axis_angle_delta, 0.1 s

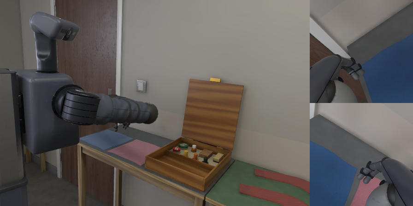R 522 172 106, -2 14 -99, 99 15 0, 54, tips 15 12 124, 24 81 125, 6 82 125, -10 40 66, -22 39 60. L 465 391 119, 2 -14 -99, -99 -13 0, 62, tips 15 -9 125, 23 -87 125, 6 -85 125, -10 -40 66, -21 -39 60. Base. Camera -266 -884 564, 69 69 -22, 71 -70 6

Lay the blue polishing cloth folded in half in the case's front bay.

right position: -0.3 1.2 -2.2; rotation: 0.67 -0.48 -0.57 0.1; gripper: 5.4; thumb: 0.0 0.0 0.0; index: 0.0 0.0 0.0; middle: 0.0 -0.1 0.0; ring: 0.0 0.0 0.0; little: 0.0 0.0 -0.1
left position: 0.8 0.4 -2.8; rotation: 0.00 -0.04 1.00 1.1; gripper: 5.8; thumb: 0.0 -0.2 0.0; index: 0.0 0.2 0.0; middle: 0.0 0.2 0.0; ring: 0.0 0.0 -0.1; little: 0.0 0.0 0.0
base: 0.0 0.0 0.0
